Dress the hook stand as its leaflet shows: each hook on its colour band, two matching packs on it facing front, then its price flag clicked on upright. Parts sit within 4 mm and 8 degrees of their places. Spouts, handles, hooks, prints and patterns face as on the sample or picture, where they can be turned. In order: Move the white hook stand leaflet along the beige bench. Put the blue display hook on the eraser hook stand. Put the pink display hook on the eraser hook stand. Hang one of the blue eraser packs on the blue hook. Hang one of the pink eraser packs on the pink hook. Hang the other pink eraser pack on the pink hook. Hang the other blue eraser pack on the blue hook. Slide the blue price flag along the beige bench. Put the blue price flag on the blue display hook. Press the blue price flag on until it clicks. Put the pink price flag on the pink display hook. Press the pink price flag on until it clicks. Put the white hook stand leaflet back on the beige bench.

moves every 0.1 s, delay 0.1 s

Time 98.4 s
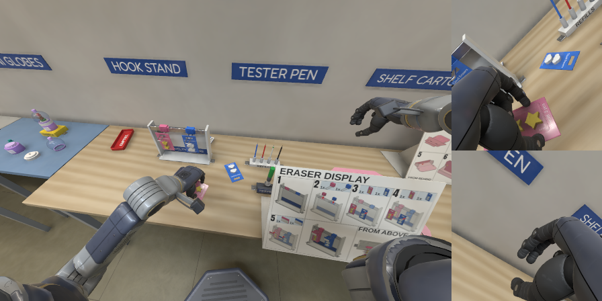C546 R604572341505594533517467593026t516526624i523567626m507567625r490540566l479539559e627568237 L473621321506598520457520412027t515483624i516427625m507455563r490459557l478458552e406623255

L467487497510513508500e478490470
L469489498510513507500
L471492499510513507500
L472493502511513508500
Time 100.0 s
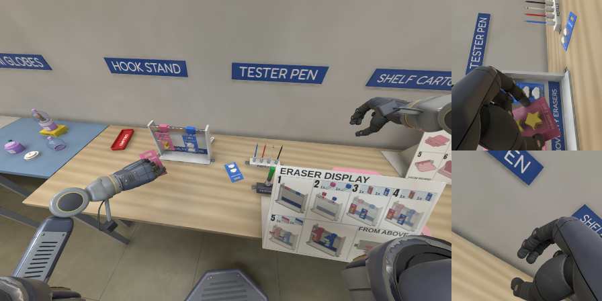C546 R604571342505594533517467593026t516526624i523567626m507567625r490540566l479539559e627568237 L436617337503561579405527483027t515483624i516427625m507455562r490458556l478458551e396616223

L491509519514509508500
L492510521515509508500
L493511522515509509500
L493510524514508509500e501504521
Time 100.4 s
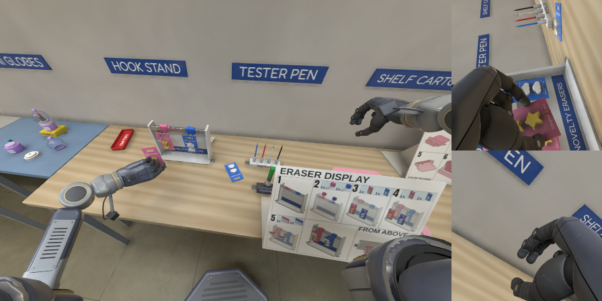C546 R604571342506594533517467593026t516526624i523567626m507567625r490540566l479539559e627568237 L432621348510541591401516503027t515483624i516427625m507455562r490458556l478458551e400621231

L495509524513507508500e499501522
L497507522512506507500e500501522
L499504519510505506500e500500519
L500502515507504505500
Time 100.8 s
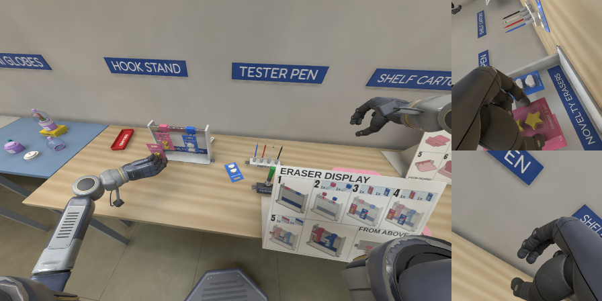C546 R604571341506594533517467593026t516526624i523567626m507567625r490540566l479539559e627568237 L431623357515527595401505514027t515483624i516427625m507455562r490458556l478458551e400621238

L500500508504502503500
hold
hold
L501500504500498499500
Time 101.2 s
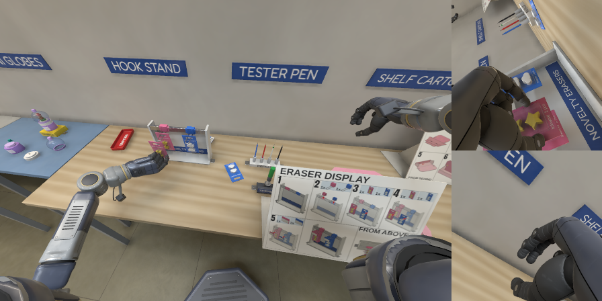C546 R604571341506594533517467593026t516526624i523567626m507567625r490540566l479539559e627568237 L432623361516523596401501517027t515483624i516427625m507455562r490458556l478458551e400621242

L503501511500496498500
L503501513
L502500512
L501499511
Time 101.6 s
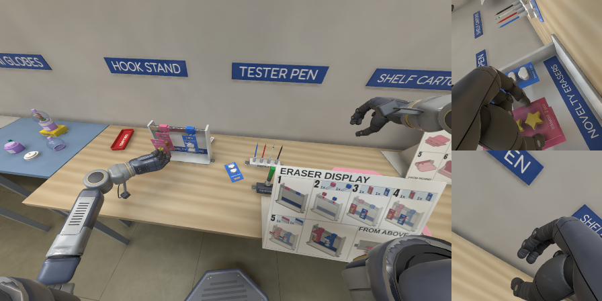C546 R604571341505594533517467593026t516526624i523567626m507567625r490540566l479539559e627568237 L433624366514523596401503513027t515483624i516427625m507455562r490458556l478458551e400621246

L501498510
L501498510
L501499508
L500500504
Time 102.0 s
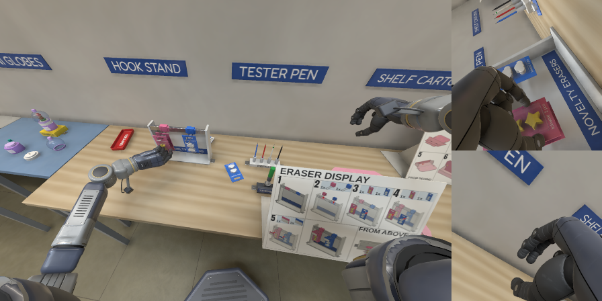C546 R604571341506594533517467593026t516526624i523567626m507567625r490540566l479539559e627568236 L433624371514523596401503513027t515483624i516427625m507455562r490458556l478458551e400620251

hold
L500499499
hold
L500500499
L499502499e497497501
L499503500500501501500i501511498r500499500e497497502
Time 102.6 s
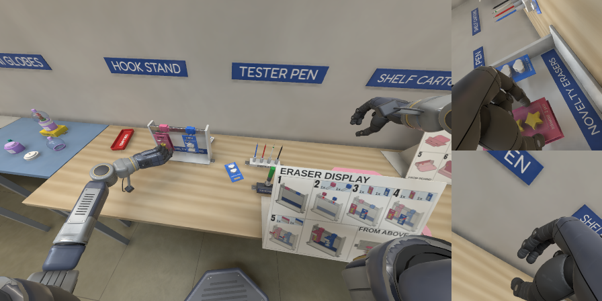C546 R604571341505594533517467593026t516526624i523567626m507567625r490540566l479539559e627568236 L433624371514523596401503513027t515483624i516427625m507455562r490458556l478458551e399619251

L498502500t500492499i500507499m500501503r500500501l500501501
Lt501498500i500499500m500502507r500501506l501502505
L500501499t501503500i500494500m500501507
Lt501504500i500493500m500501508r500501504l500501504
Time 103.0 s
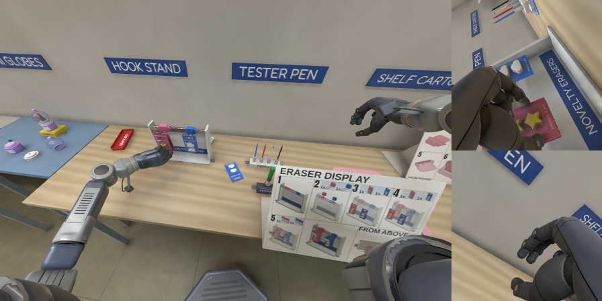C546 R604571341505594533517467593026t516526624i523567626m507567625r490540566l479539559e627568237 L433625372514523596401502514026t514482624i515426625m507456567r490459559l478459554e399619252

Lm500500506r500500502
Li500498500r500500502l500500502
hold
Lr500500502
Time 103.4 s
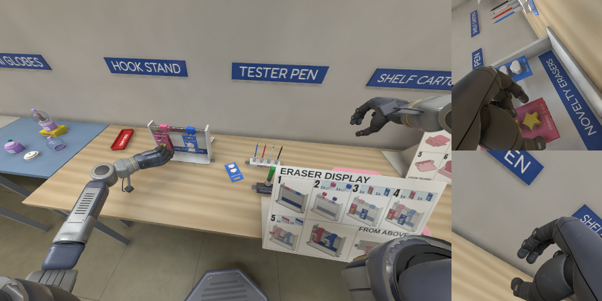C546 R604571341505594533517467593026t516526624i523567626m507567625r490540566l479539559e627568236 L433625372514523596401502514033t515486624i515420625m507457574r490459563l478460557e399619252

L499499497r500500502l500500501
hold
L500499497r500500502
Lr500501501l501501501
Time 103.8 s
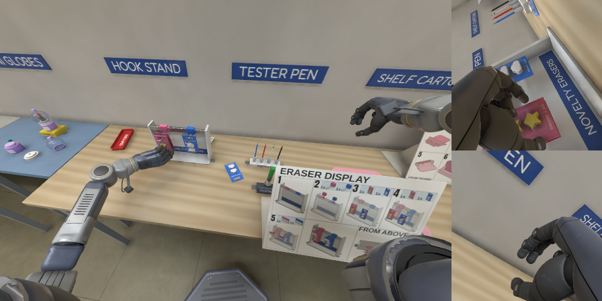C546 R604571341506594533517467593026t516526624i523567626m507567625r490540566l479539559e627568236 L433625371514523596401502514033t515486624i515420625m507457574r490459565l478460558e399619251

L500500499
hold
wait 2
L499499495
L498498491
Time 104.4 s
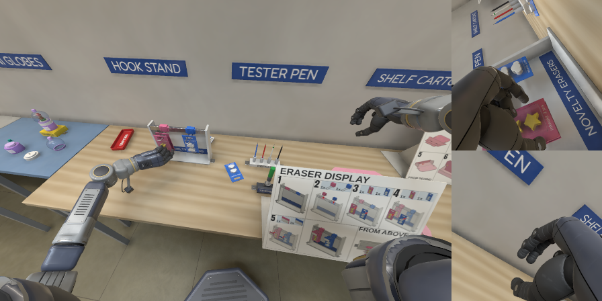C546 R604571341505594533517467593026t516526624i523567626m507567625r490540566l479539559e627568236 L433625371514523596401502514033t515486624i515420625m507457574r490460566l479461559e399620250

L498497485
L497497480
L497497476e502504480
L499497476t500502500i500498500
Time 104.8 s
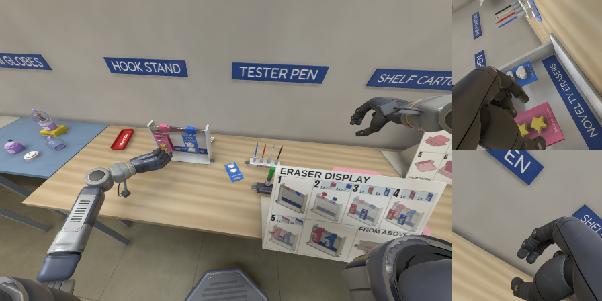C546 R604571341505594533517467593026t516526624i523567626m507567625r490540566l479539559e627568236 L432624365514523596401502514033t515486624i515420625m507457574r490460566l479461559e400621246

L509498486497499500500
L522500498494499500500
L534504504492498501500e493494509
L542506505490497501500e490491514
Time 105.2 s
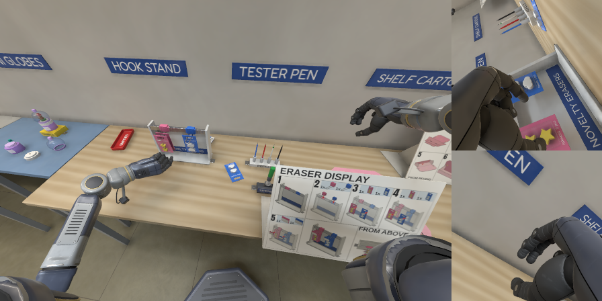C546 R604571342506594533517467593026t516526624i523567626m507567625r490540566l479539559e627568237 L436624359513527595401502513035t515488624i515418625m507457574r490460566l479461559e401622241

L544507503490497500500e491490518
L542508502490496500500
L538507501491496500500
L535506500492496500500
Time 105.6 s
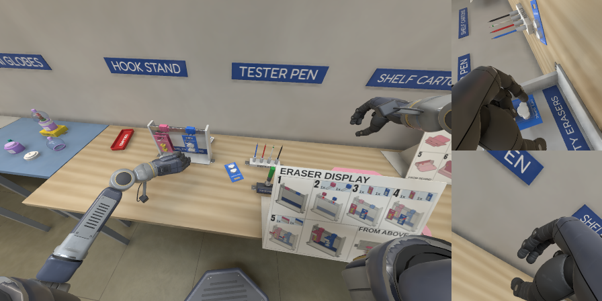C546 R604571341506594533517467593026t516526624i523567626m507567625r490540566l479539559e627568237 L457628361507543590400502507036t515488624i515418625m507457574r490460566l479461559e397617251

L535506499492495500500
L537506498491495500500
L539506497490494500500
L540505497490493500500
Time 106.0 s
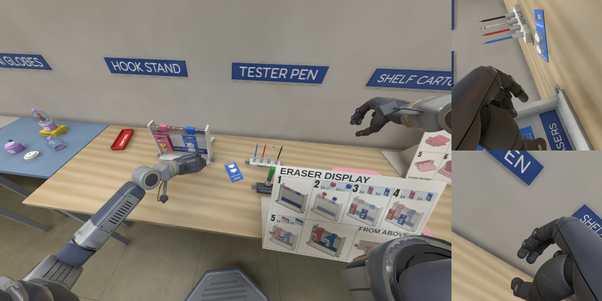C546 R604571341506594533517467593026t516526624i523567626m507567625r490540566l479539559e627568237 L471631361502553585400502501036t515488624i515418625m507457574r490460566l479461559e400618258

L544503496490491499500
L548501495489490498500
L550499495488489498500
L550498495487488498500
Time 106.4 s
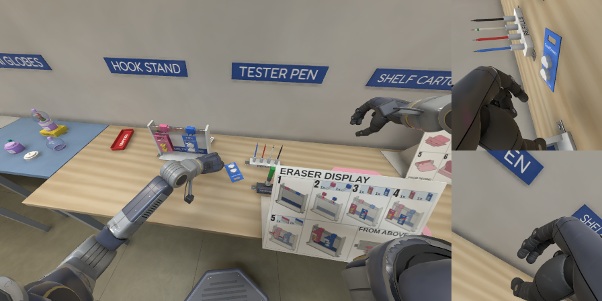C546 R604571341506594533517467593026t516526624i523567626m507567625r490540566l479539559e627568236 L490634359492566574401502488036t515488624i515418625m507457574r490460566l479461559e414622270

L545499495488489498500
L537501497490490498500
L524507500493492498500
L512512502496495498500
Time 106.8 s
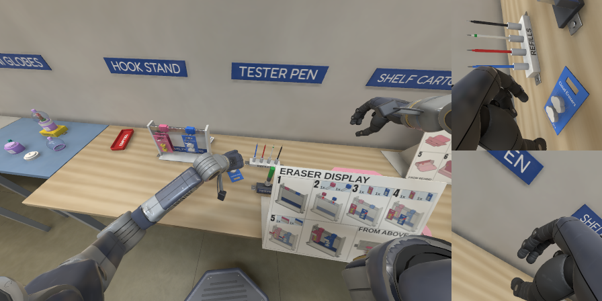C546 R604572341505594533517467593026t516526624i523567626m507567625r490540566l479539559e626568236 L511635357481580558405500469036t515488624i515418625m507457574r490460566l479461559e432619286

L503509501
hold
hold
L500499499
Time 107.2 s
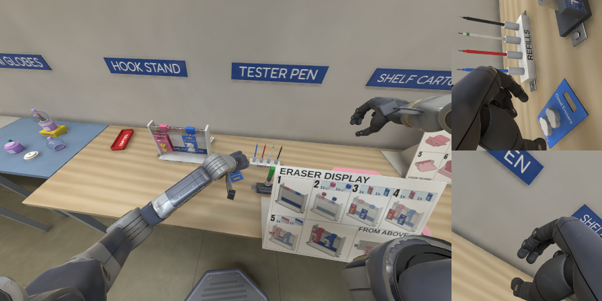C546 R604571341505594533517467593026t516526624i523567626m507567625r490540566l479539559e626567236 L512638357481581555406500466036t515488624i515418625m507457574r490460566l479461559e433619286

L500500499
L499506502499500500500
L498513504
L498516504
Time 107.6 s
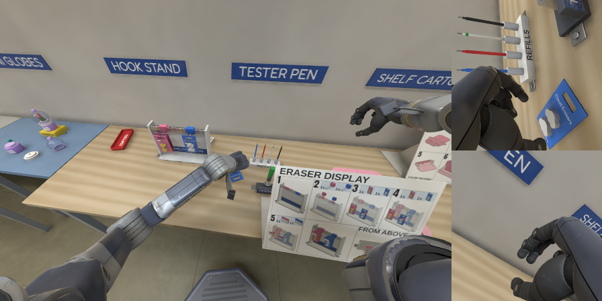C546 R604571341505594533517467593026t516526624i523567626m507567625r490540566l479539559e626568236 L512640358481582554406500466036t515488624i515418625m507457574r490460566l479461559e434619286

L498515504
L498512503
L498509502500500499500t500495500i500504500e498499500
L498506501i500505500
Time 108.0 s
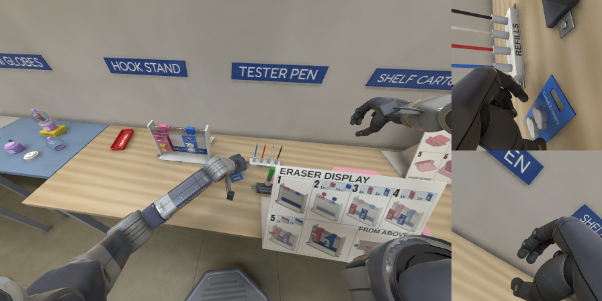C546 R604571341505594533517467593026t516526624i523567626m507567625r490540566l479539559e626568236 L512646360481582554406500466036t515488624i515418625m507457574r490460566l479461559e434620284

L498503500t500495500i500505500
L499501499500500500500t500496500i500505500
Lt500496500i500505500
Lt500496500i500505500
